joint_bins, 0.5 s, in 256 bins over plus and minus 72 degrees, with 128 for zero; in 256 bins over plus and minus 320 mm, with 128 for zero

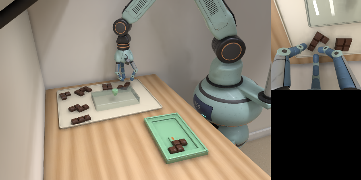R joints 27 21 109 7 43 4, 387 -202 48, -2 2 -100, 81 -58 -3, 29, tips 0 -37 147, 13 7 147, -14 8 146. Torso joints 244. Base. Camera 670 684 484, -32 -82 -48, -94 35 2

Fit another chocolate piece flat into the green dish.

128 128 128 128 128 128 44 128 128 128 127 128 128 130 127 128 128 128 128 128
